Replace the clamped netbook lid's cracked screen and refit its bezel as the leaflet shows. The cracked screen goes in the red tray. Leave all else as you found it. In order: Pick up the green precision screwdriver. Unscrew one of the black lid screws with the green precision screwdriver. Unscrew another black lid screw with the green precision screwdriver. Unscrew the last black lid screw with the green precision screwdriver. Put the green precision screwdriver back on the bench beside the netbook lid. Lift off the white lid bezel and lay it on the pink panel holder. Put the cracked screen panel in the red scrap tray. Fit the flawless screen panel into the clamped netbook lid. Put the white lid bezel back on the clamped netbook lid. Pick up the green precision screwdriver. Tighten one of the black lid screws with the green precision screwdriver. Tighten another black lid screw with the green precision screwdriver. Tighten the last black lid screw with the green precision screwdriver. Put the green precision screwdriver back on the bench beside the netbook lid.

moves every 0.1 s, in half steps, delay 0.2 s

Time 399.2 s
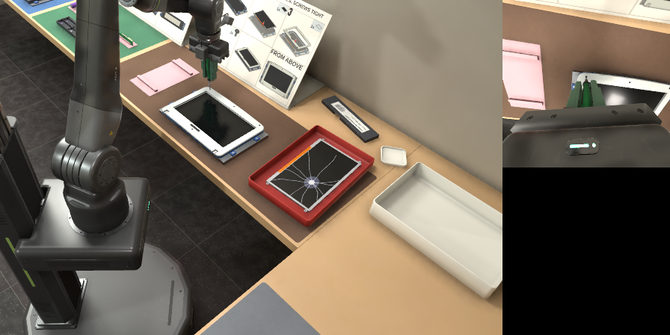C546 R474705541501600501571500429017e428596477

R501510499501618499500
R501510499501620499500
R501510499500620500500
R501510499501618501500
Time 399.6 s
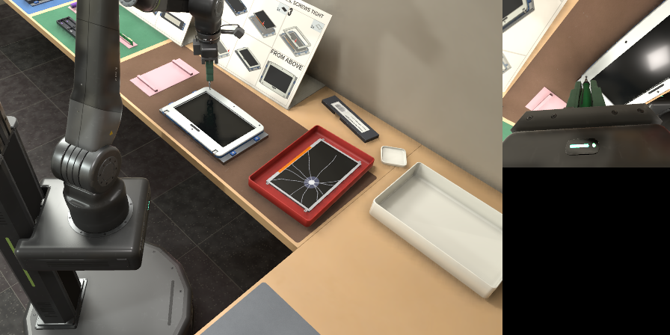C546 R474705541502600500501500400017e428596477

R501510499503618500500
R501510499501620499500
R501510499500620500500
R501510499500620500500
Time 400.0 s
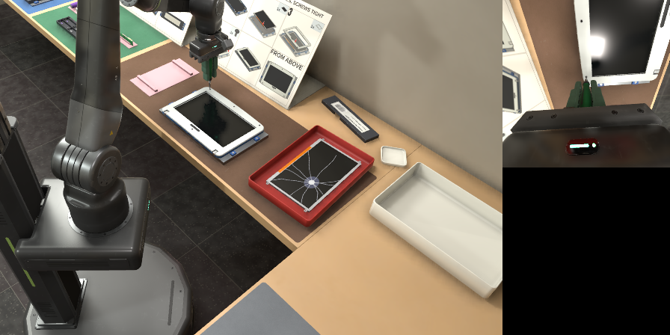C546 R474705541501600499416500446017e428597478

R501510499500610500500
R501510499501568499500
R501510499501526499500
hold
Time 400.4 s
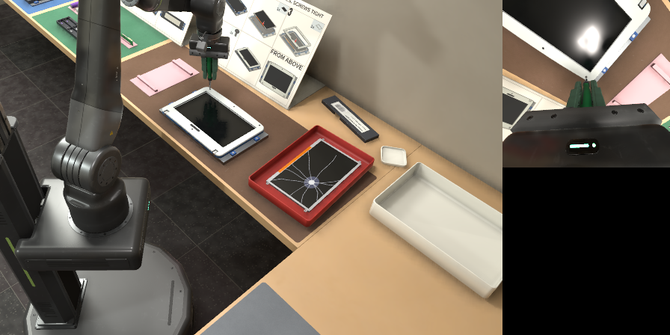C546 R474705541500600499401500516017e429597478

hold
hold
hold
R501502499500496500500
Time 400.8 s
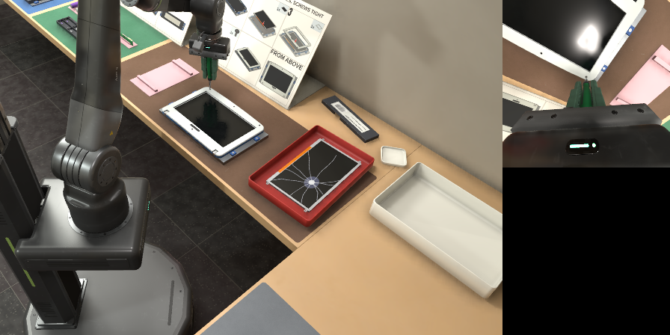C546 R474705541500600499402500518017e429597478

R500496497500482500500
R500494497500446500500
R500494497500408500500
R500498500500390500500
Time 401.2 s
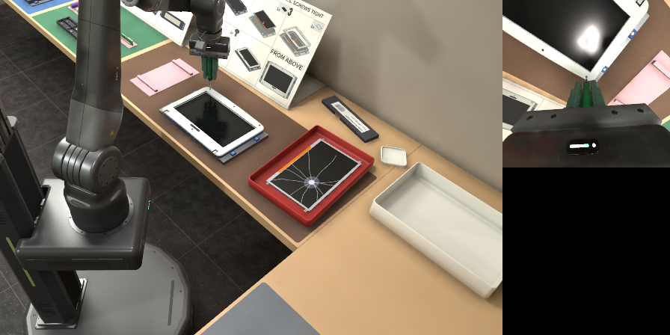C546 R474704541500600499400500498017e428597477

R500498500500386500500
R501498499500386500500
R500498497500386500500
R499500499500388500500
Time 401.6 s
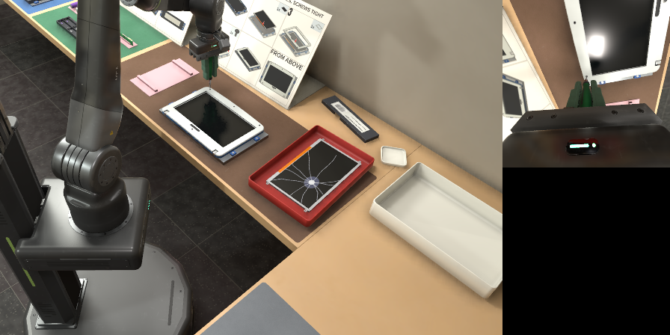C546 R474704541501600499437500422017e428596477

R499500499500388500500
R499498499500386500500
R500498497500386500500
R500500497500386500500
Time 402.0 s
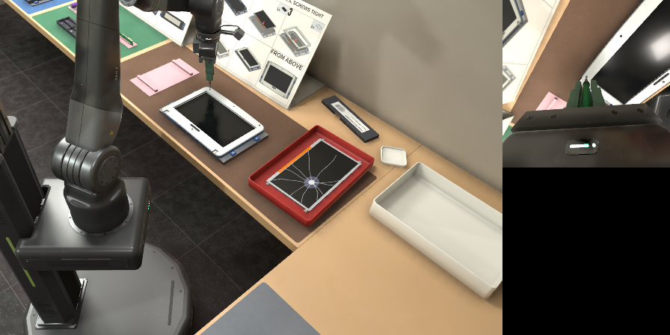C546 R474704541502600500508500400017e428596477

R500500500500386500500
R499498499500386500500
R499498499500388500500
R499498499500388500500
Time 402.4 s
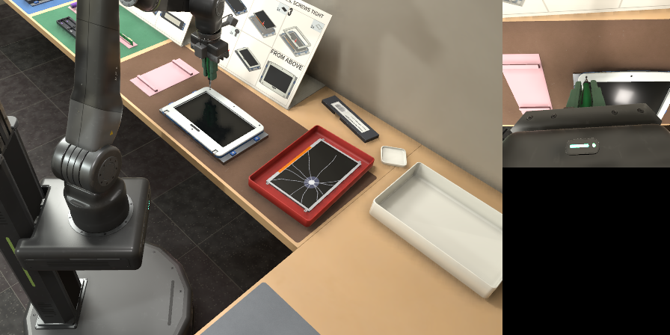C546 R474704541501600501588500452017e428596476

R499500499500386500500
R500500497501386499500
R500498497501386499500
R500498497499386499500
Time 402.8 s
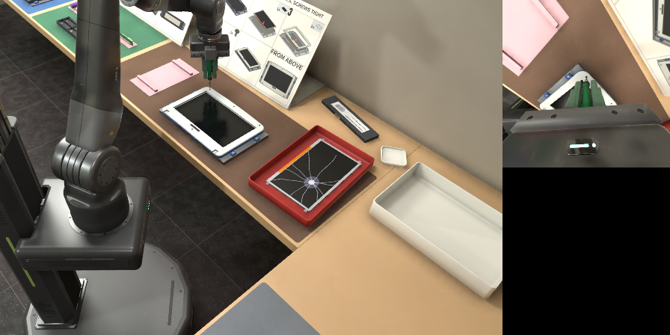C546 R474704541499600501596500526017e428596477

R499498499499386499500
R499498499500386500500
R500498497500386500500
R500500497500386500500
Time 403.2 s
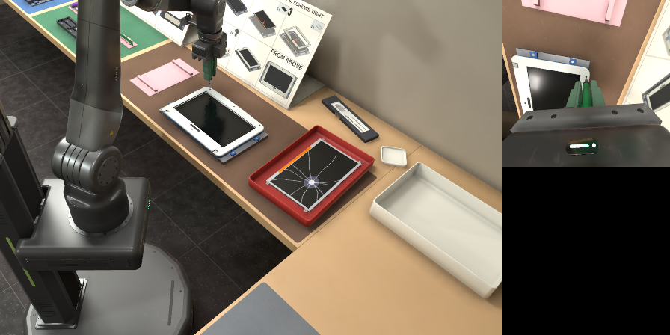C546 R474704541499600500541500591017e428596477

R499500499500388500500
R499498499501388499500
R500500497500392500500
R500508497500426500500
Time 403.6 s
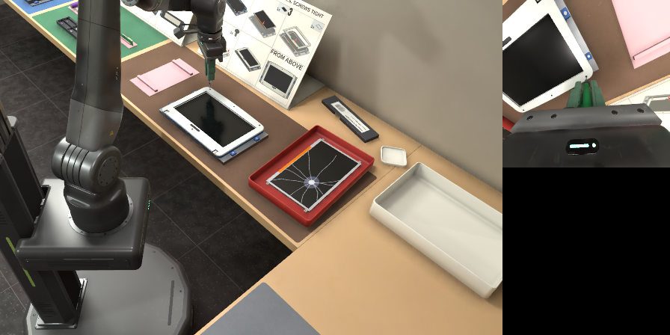C546 R474704541499600499447500585017e428596477

R501514499501466501500
R500510497501488501500
hold
hold
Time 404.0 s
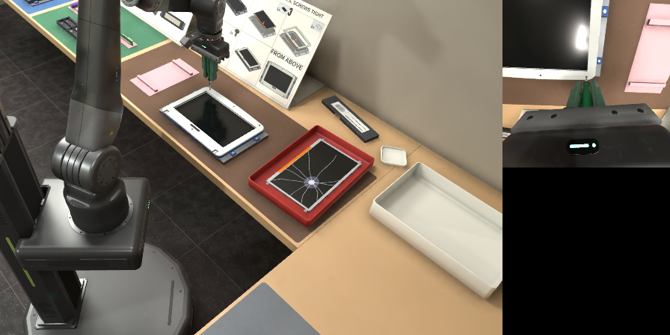C546 R474705541499600500420500561017e429597478

hold
R499510499500550500500
R499510499500600500500
R499510499500616500500
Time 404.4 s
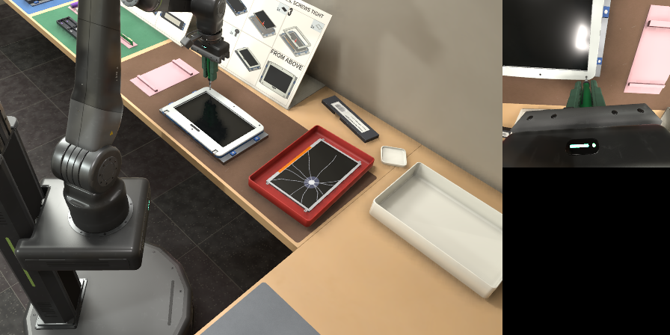C546 R474705541499600500430500571017e429597477

R500510500500618503500
R500510500500620503500
R500510500500620500500
R500510500500618500500
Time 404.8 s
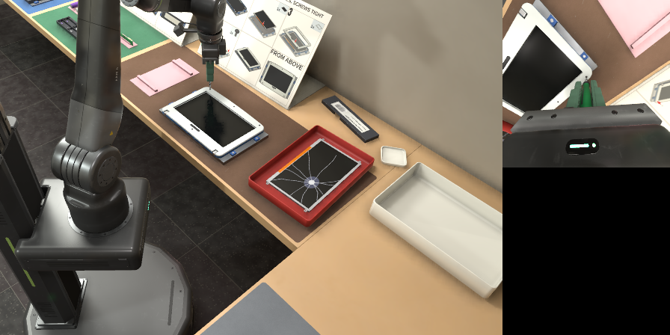C546 R474705541499600500511500599017e429597477

R500510500501618501500
R500510500501620501500
R500510500500620500500
R500510500500618500500
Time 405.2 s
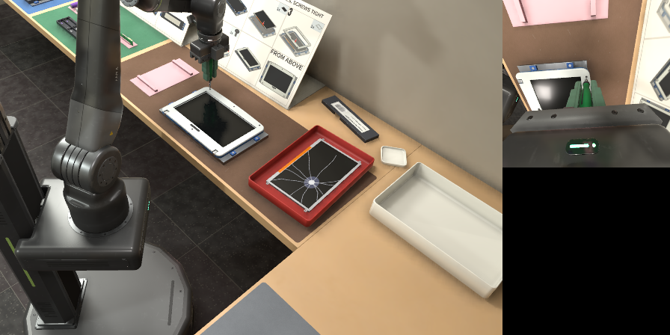C546 R474705541499600501585500553017e429596477

R500510500501618499500
R500510500503620500500
R500510500501620501500
R503510500501618501500
